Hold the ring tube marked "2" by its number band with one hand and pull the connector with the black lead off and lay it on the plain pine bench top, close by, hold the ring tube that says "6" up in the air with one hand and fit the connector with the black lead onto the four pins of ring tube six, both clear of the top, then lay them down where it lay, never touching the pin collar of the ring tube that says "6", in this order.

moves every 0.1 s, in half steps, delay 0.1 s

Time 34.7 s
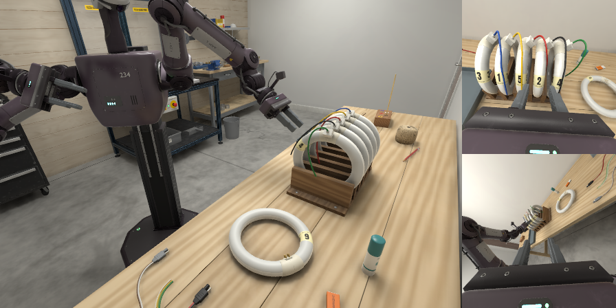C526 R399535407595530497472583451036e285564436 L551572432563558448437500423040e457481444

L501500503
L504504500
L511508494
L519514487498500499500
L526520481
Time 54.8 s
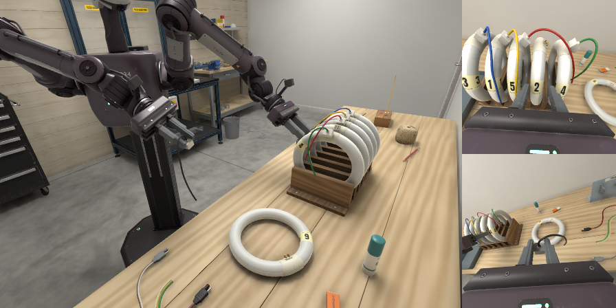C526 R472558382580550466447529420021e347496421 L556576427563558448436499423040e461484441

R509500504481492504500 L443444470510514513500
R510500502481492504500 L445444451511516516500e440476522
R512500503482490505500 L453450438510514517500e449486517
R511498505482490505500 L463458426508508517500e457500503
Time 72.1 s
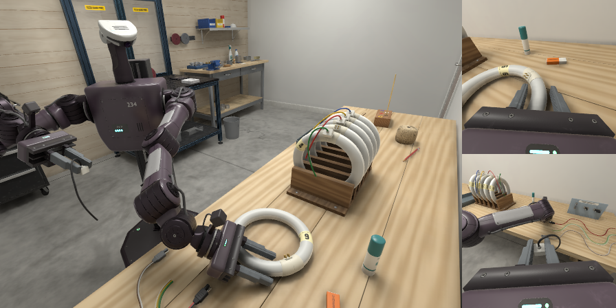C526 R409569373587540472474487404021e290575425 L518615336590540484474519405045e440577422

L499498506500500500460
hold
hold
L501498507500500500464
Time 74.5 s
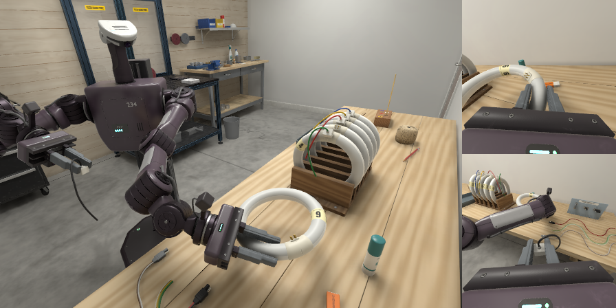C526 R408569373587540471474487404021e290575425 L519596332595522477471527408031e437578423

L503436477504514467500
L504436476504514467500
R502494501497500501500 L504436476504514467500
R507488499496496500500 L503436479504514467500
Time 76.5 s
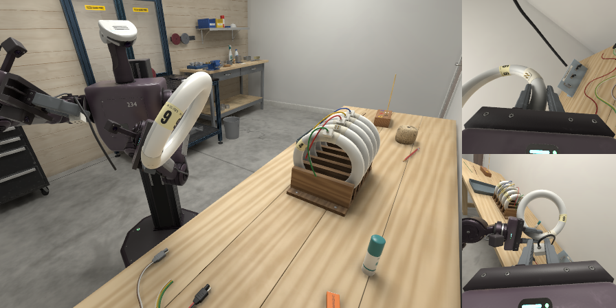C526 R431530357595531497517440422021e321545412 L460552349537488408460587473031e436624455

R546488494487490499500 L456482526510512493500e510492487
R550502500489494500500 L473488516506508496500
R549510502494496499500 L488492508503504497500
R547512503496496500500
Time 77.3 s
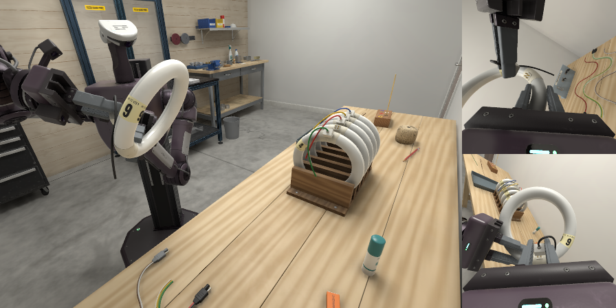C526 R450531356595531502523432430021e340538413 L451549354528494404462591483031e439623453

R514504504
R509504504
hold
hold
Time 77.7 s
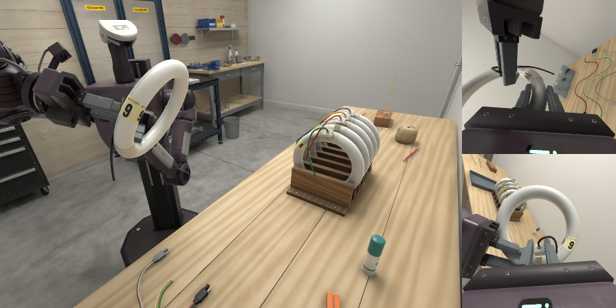C526 R453532356595531502523432430021e343538413 L451549353528494404462591483031e439623453

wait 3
R496498505 L497496501
L498496499
hold
hold
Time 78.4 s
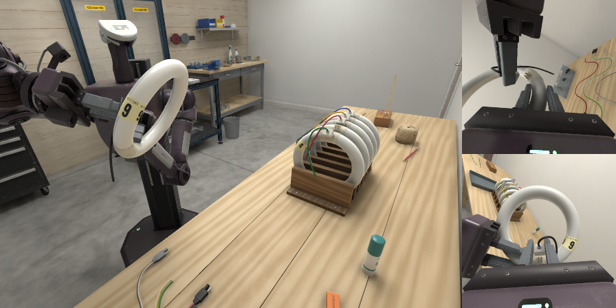C526 R453532356595530502523432430021e342538413 L451549353528494404462591483031e439623453

L498498504
hold
R497502503
R496506498500498500500
R496510494501498498500
R494510493501498498500
R494510495
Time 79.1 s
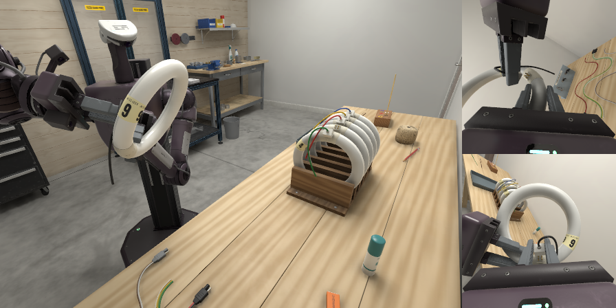C526 R453534355595530503523432430021e343538413 L451549353528494404462591483031e438623453

R496508498
R498506499
R498504499e504498502
R500504500e502498501 L498496504498500499500
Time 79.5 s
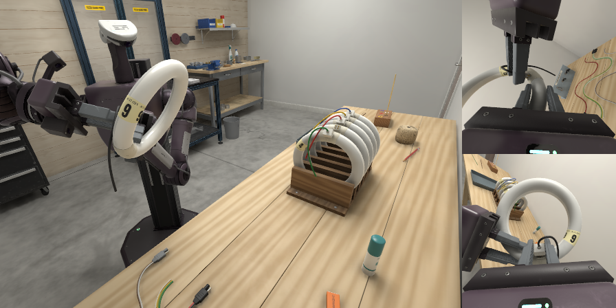C526 R452536353595530503524432430021e344539413 L451549353528494404462591483031e438623453

R498504499502500501500e504496502 L498494505
R498506499502502501500e506500501 L498492505496500498500
R495508496502504501500e506502501 L499488506
R495510496504504502500 L500488509494498499500
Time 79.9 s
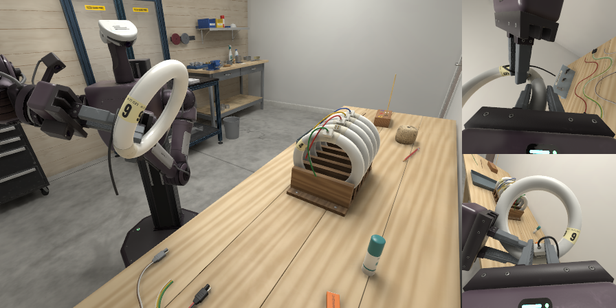C526 R452536352595530503523433430021e343538413 L451549353528494404462591483031e438623453

R494510493503504503500 L502486510
R492512492 L501484512
R491514490503506503500 L503480512491496500500
L502480514489496500500
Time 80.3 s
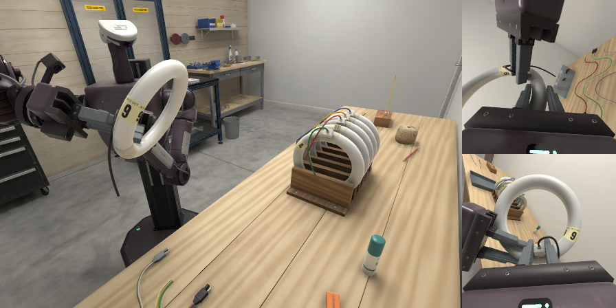C526 R452537352595530503523434429021e343538413 L451549353528494404462591483031e438623453

R490516489502506505500 L502480514
R490518487
R490518487502506505500 L504478515487496501500
R490518487
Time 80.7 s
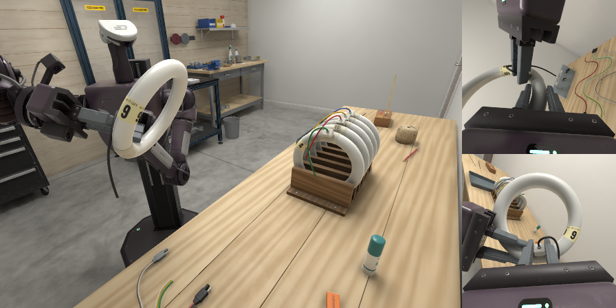C526 R452537351595530503523435428021e343538413 L450549353528494404463591483031e438622452

L505480513
R492512492499502502500 L504484511491498500500
R495508498497500501500 L503488508494498499500
R497504503496498500500 L502494505496500500500
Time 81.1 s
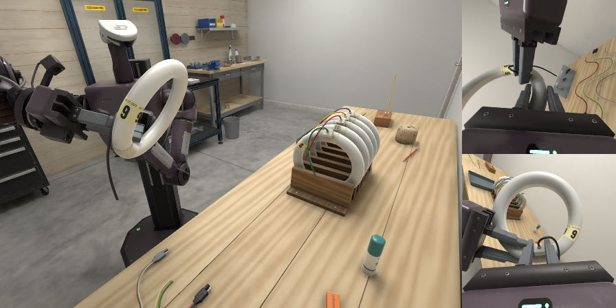C526 R452538351595530503523435428021e344539413 L450549353528494404462591483032e438623453

R499500508496498500500 L499498502500502500500
R500498509498498499500 L499500502
R500496509 L497502501502500501500
L497500501
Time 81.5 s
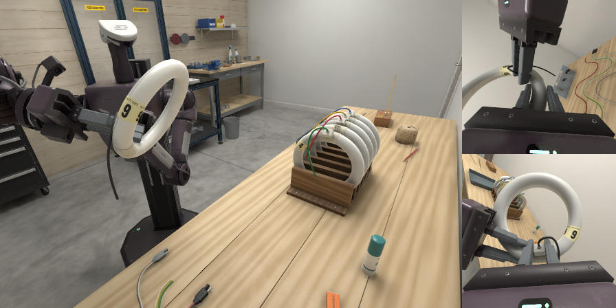C526 R452537351596529503523433430021e344539413 L451549353528494404462591483031e438623453

R498498505 L499498502500500500500
L499498502
hold
hold
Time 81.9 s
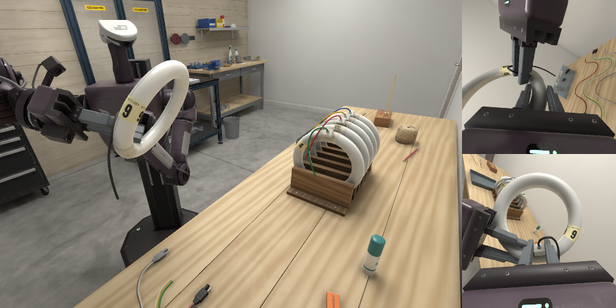C526 R452538351596529504523433430021e344539413 L451549353528493404462591483031e438623453

R498500504500500500510
R498500504500500500508
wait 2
R499500506
hold
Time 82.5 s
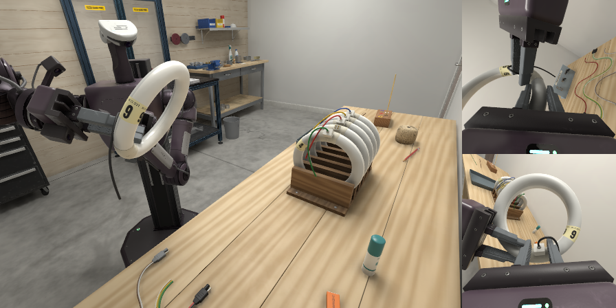C526 R452538351596529504523433430029e344539413 L451549353528494404462591483031e438623453

R496498505
R491496505
R482492507
R471486507
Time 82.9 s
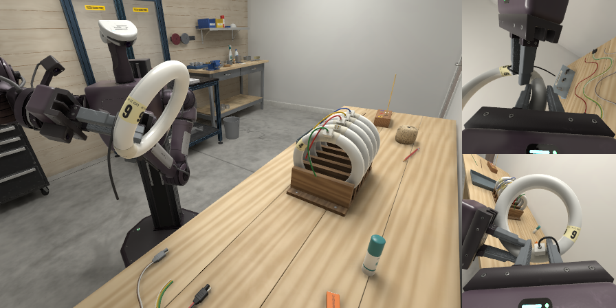C526 R452537351596529504523433430029e343539413 L451549353528494404462591483031e438623453

R457486509502502501500 L501498503
R444484512504504500500 L504498500498498499500
R434488515509508500500 L516502494495494502500
R425492517513510501500 L533506484491490505500
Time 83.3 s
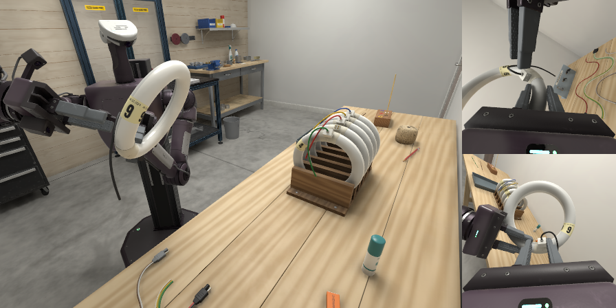C526 R443535353596529502522434428029e333539412 L451549353528493404462591482031e438623453

R419496519515512500500 L555512474488484508500
R419498521515514500500 L575516465484480511500e519502497
R421500520515514500500 L586520459481476513500e519498491
R433498518514512502500 L591520457479474513500e514490484
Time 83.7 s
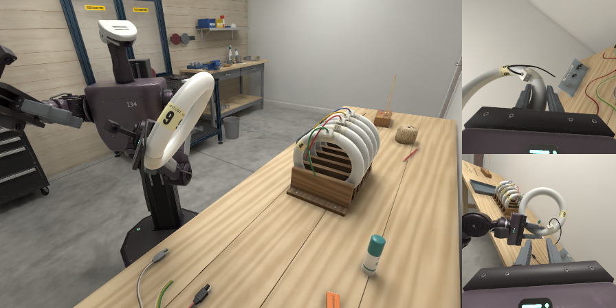C526 R424534356595530495513443419029e315545414 L465552345542486410459585468031e440623454

R449498517512508503500 L591520457479474513500e510484478
R466498511506506501500 L590522459479476513500e509478469
R482500507504504500500 L590522459479474513500e508470462
L590524459479474513500
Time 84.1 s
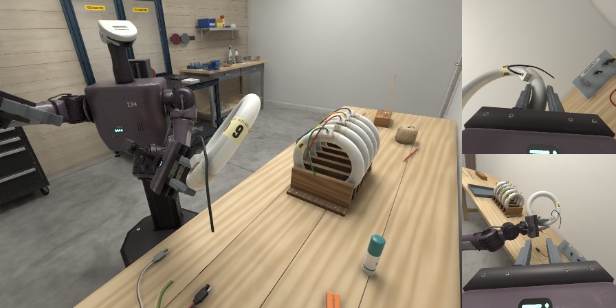C526 R413534359595531491508450414029e304548417 L485558335560478423459574446031e443620449

L590524459480474515500
L592524460480474515500
L587522462481476513500
L583524467483476514500
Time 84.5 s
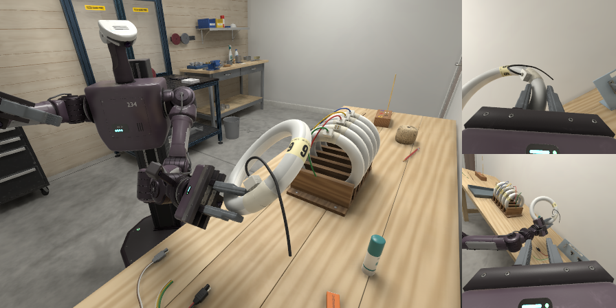C526 R413534359595531491508450414029e304549417 L506563326577475441464559428031e444610438

L571530477484476517500
L552538490488478523500
L526546505492482527500
L507550518493486530500
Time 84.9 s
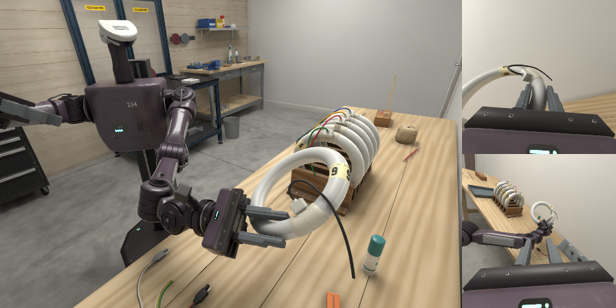C526 R413534359595531491508450414029e304549417 L520572321589481458470545416031e445590426

L498556530495486531500
L496558533497486531500
L495560535498486534500
L497558536498486534500
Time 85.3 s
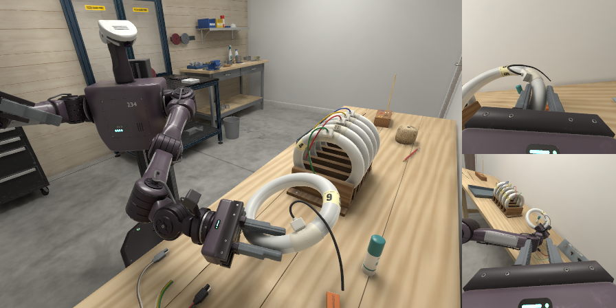C526 R413534359595531491508450414029e304549417 L520585326595502468470534411031e442582423

L495558535498486534500
L495560537497486531500
L495558535498488530500
L496556533498488530500
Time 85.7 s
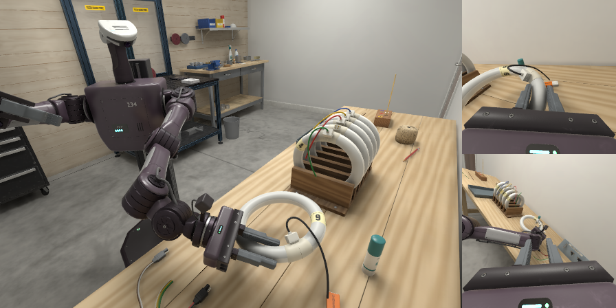C526 R413534359595531491508450414029e304549417 L518599332594525478471524407031e441577422

L497548527498490523500
L497542521498494514500
L499534517499496508500
L499528513500498504500
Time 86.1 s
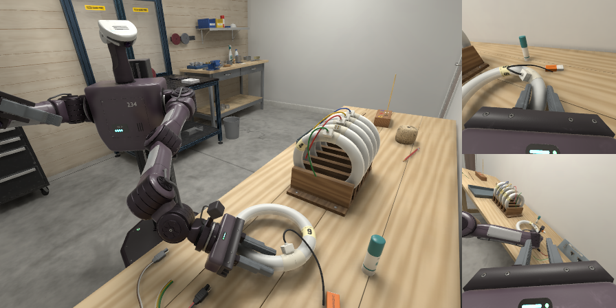C526 R413534359595531491508450414029e304549417 L518610335590539483474518405031e442575422

L500518509
L500514509
L500508509
L500504509
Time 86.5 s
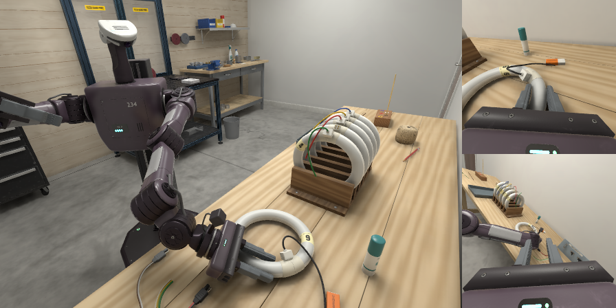C526 R413534359595531491508450414029e304549417 L518614336590540484474519405031e444574421

L500502509
hold
hold
L499500506
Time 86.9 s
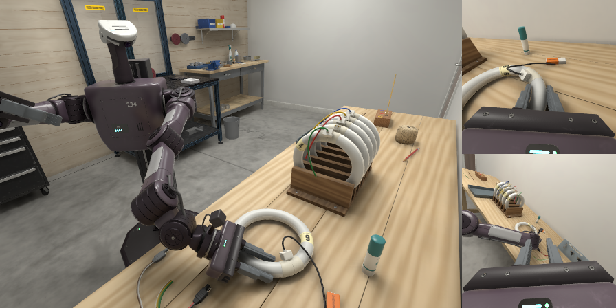C526 R413534359595531491508450414029e304549417 L518615336590540484474519405031e444575421

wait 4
R502498501
hold
hold
hold
L499498508500500500500
hold
hold
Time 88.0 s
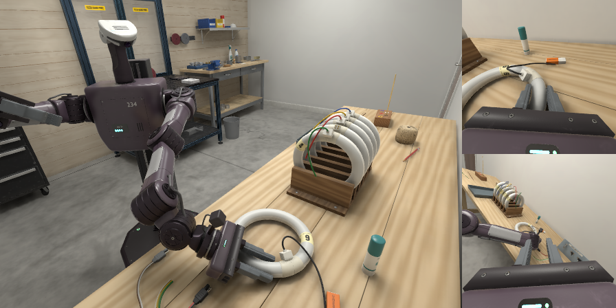C526 R413534358595531491508450414029e304548417 L518615336590540484475519405031e445575421

hold
L499496508
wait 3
L500498509500500500515
hold
hold
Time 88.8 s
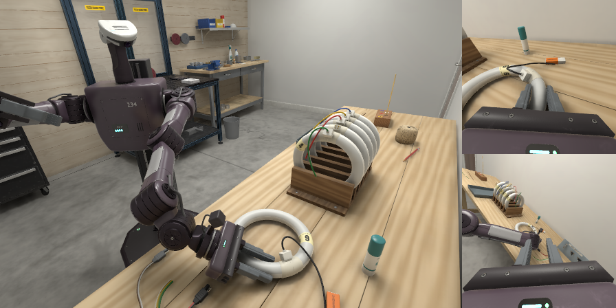C526 R413534359595531491508450414029e304548417 L517615336590540484475519405031e445574421

hold
hold
hold
L500496509
L500494509
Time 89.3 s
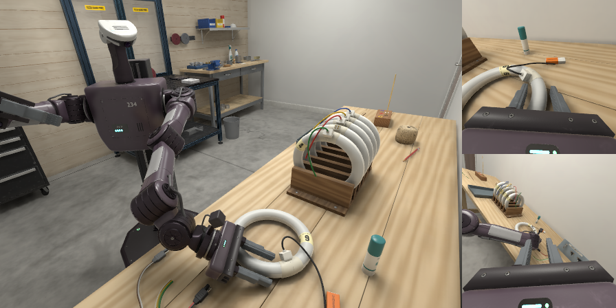C526 R413534359595531491508450414029e304548417 L517615336590540484475519405046e445574421

L496490509499500502500
L490482509498502505500
L486474511499502506500
L481462513503504508500
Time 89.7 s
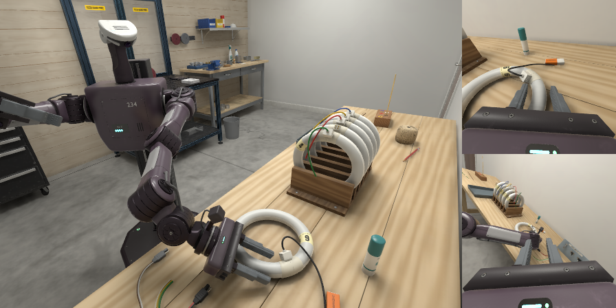C526 R413534358595531491508450414029e304548417 L516612336589543483473518405046e442575422

L478452510502510510500
L476448509504516511500
L475444506505522513500e472512509
L474440504505526513500e486512507
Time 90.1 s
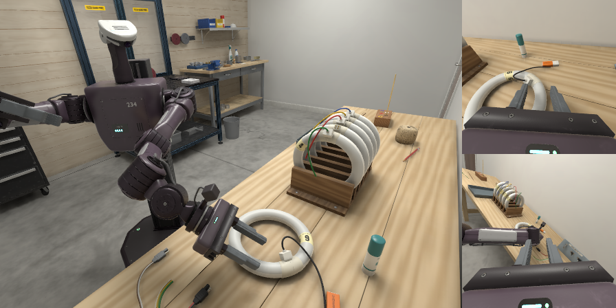C526 R413534359595531491508450414029e304548417 L512603337584549478465518408046e433578424

L474440504505528513500e497506501
L477446503503524512500e505496498
L481456503502520510500e511492494
L488470503503514508500
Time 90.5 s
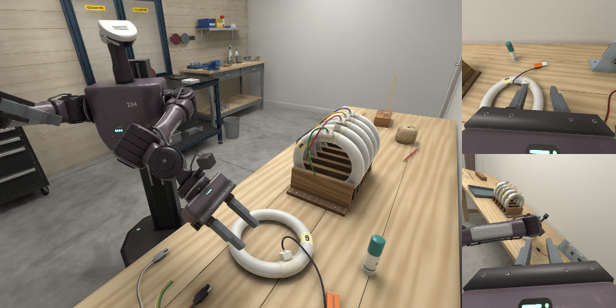C526 R413534359595531491508450414029e304548417 L505590337572558463444516419046e430580425

R501500503 L494482504502508505500
L497490503
hold
L501498503
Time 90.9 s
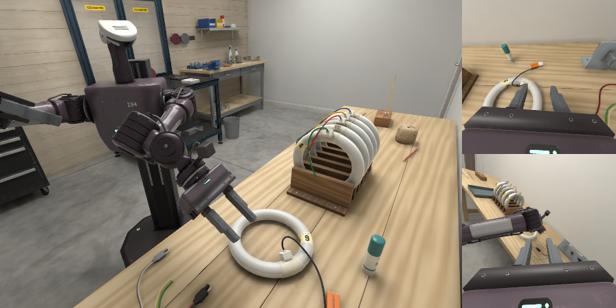C526 R413534359595531491508450414029e304549417 L504586337568561459439516422046e430579424

hold
hold
hold
hold
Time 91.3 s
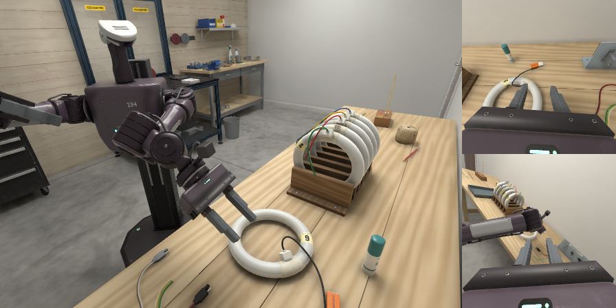C526 R413534359595531491508450414029e304549417 L504586337568561460440516422046e430579424

hold
hold
hold
hold
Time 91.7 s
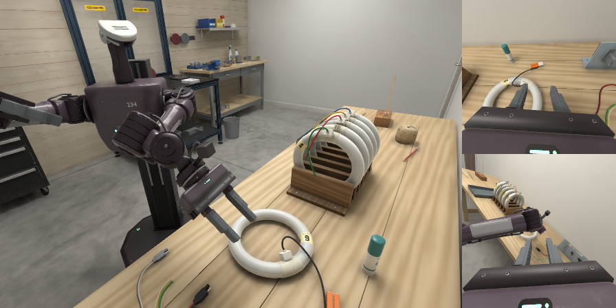C526 R413534359595531491508450414029e304549417 L504586337568561460440516422046e430579424

done
